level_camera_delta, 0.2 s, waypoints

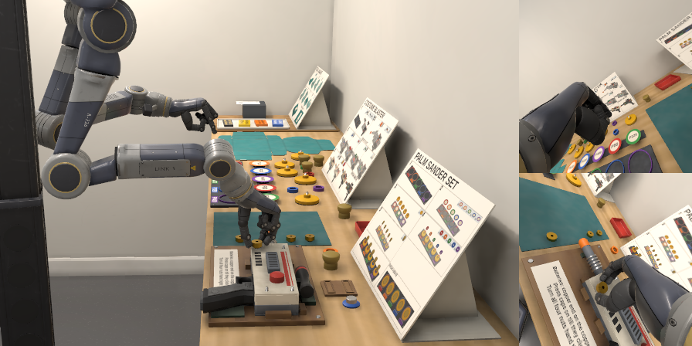R 0 547 1385, 0 100 -1, 79 1 61, 25, tips 17 27 124, 24 67 125, 6 68 125, -10 42 57, -22 42 51. L -128 394 1843, 64 76 4, -76 65 -4, 0, tips 21 -44 80, 17 -48 124, 6 -44 74, -10 -40 66, -22 -39 59. Base. Camera 614, 0 27 96, 100 -1 0

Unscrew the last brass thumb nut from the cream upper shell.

R500501501500539500504t499497500i500502501r500499506l500499504 L500500500t500500501i500500500m500500500r500500500l500500500 B500500500
